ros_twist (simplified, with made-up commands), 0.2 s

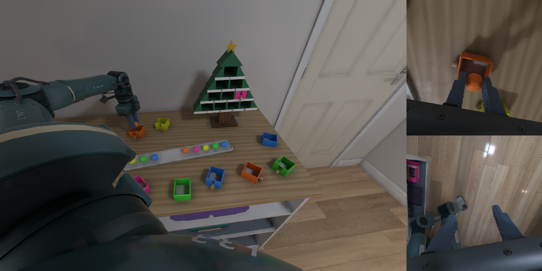R 248 -420 118, -1 0 -100, -26 -97 1, 60. L 313 679 68, 0 0 -100, 80 60 0, 27. Base. Head 41 41. Camera 93 55 491, 57 50 -65, 66 -75 0

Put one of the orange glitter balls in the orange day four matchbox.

right_twist: {linear: {x: 0.000, y: 0.000, z: 0.000}, angular: {x: 0.00, y: 0.00, z: 0.00}}
right_gripper: {position: 0.060}
left_twist: {linear: {x: 0.001, y: 0.002, z: -0.109}, angular: {x: 0.00, y: 0.00, z: 0.00}}
left_gripper: {position: 0.024}
cmd_vel: {linear: {x: 0.000, y: 0.000}, angular: {z: 0.00}}
head: {pan: 0.00, tilt: 0.00}
